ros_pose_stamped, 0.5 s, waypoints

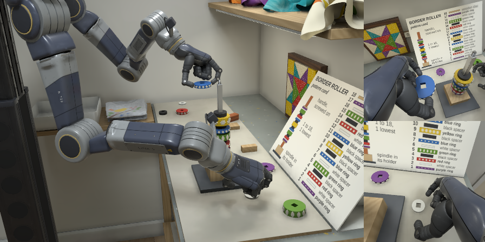R 536 -312 45, 12 45 -88, 97 -26 0, 39, tips 15 10 115, 15 83 116, 6 44 74, -10 40 66, -21 39 60. L 475 -70 252, 4 -46 -89, -100 -8 0, 33, tips 16 -14 111, 16 -79 109, 6 -45 63, -10 -42 56, -22 -42 51. Base. Camera 290 -1111 544, 10 93 -35, 99 -13 -5
right_pose: {position: {x: 0.5365, y: -0.3117, z: 0.0448}, orientation: {x: -0.770, y: -0.591, z: -0.190, w: 0.148}}
right_gripper: {position: 0.0388}
right_thumb: {thumb_x: 0.0151, thumb_y: 0.0096, thumb_z: 0.1150}
right_index: {index_x: 0.0152, index_y: 0.0832, index_z: 0.1155}
right_middle: {middle_x: 0.0065, middle_y: 0.0437, middle_z: 0.0740}
right_ring: {ring_x: -0.0099, ring_y: 0.0399, ring_z: 0.0658}
right_little: {little_x: -0.0215, little_y: 0.0388, little_z: 0.0596}
left_pose: {position: {x: 0.4747, y: -0.0703, z: 0.2522}, orientation: {x: 0.715, y: -0.657, z: 0.175, w: 0.163}}
left_gripper: {position: 0.0333}
left_thumb: {thumb_x: 0.0159, thumb_y: -0.0136, thumb_z: 0.1106}
left_index: {index_x: 0.0156, index_y: -0.0788, index_z: 0.1095}
left_middle: {middle_x: 0.0065, middle_y: -0.0450, middle_z: 0.0628}
left_ring: {ring_x: -0.0105, ring_y: -0.0422, ring_z: 0.0562}
left_little: {little_x: -0.0221, little_y: -0.0421, little_z: 0.0510}
base: {forward: 0.0000, left: 0.0000, turn_left: 0.000}

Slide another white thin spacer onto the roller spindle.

right_pose: {position: {x: 0.5364, y: -0.3124, z: 0.0447}, orientation: {x: -0.769, y: -0.591, z: -0.190, w: 0.148}}
right_thumb: {thumb_x: 0.0150, thumb_y: 0.0100, thumb_z: 0.1149}
right_index: {index_x: 0.0153, index_y: 0.0832, index_z: 0.1158}
right_middle: {middle_x: 0.0065, middle_y: 0.0437, middle_z: 0.0733}
right_ring: {ring_x: -0.0100, ring_y: 0.0400, ring_z: 0.0657}
right_little: {little_x: -0.0212, little_y: 0.0388, little_z: 0.0596}
left_pose: {position: {x: 0.4916, y: -0.1587, z: 0.3072}, orientation: {x: 0.747, y: -0.619, z: 0.186, w: 0.155}}
left_gripper: {position: 0.0179}
left_thumb: {thumb_x: 0.0154, thumb_y: -0.0193, thumb_z: 0.1100}
left_index: {index_x: 0.0163, index_y: -0.0734, index_z: 0.1082}
left_middle: {middle_x: 0.0065, middle_y: -0.0452, middle_z: 0.0634}
left_ring: {ring_x: -0.0106, ring_y: -0.0424, ring_z: 0.0558}
left_little: {little_x: -0.0215, little_y: -0.0413, little_z: 0.0507}
